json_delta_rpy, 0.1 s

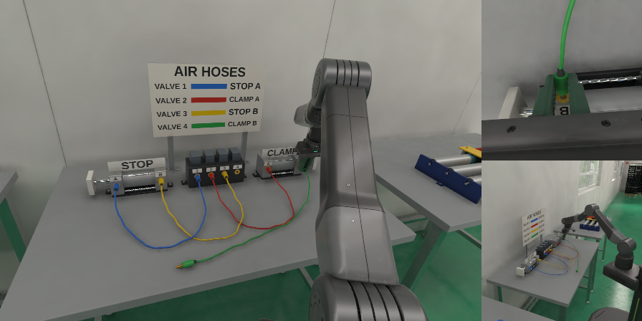R 797 17 906, 23 13 -97, -47 88 1, 14. Base. Camera -175 147 1423, 87 11 -47, 16 -98 7

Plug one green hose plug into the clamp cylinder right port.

{"arm": {"position": {"x": 4.5, "y": 2.4, "z": 0.1}, "grip": 0.00}}
